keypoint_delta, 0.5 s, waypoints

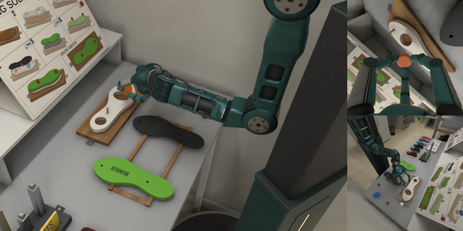R -86 814 929, -57 71 40, -27 30 -92, 29, tips 0 -26 152, 19 11 152, -18 11 152. Base. Camera 934, 5 71 71, 100 -8 0

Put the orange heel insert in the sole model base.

R389471479576575413605552434t500515494i482490491m519489490 B500500500
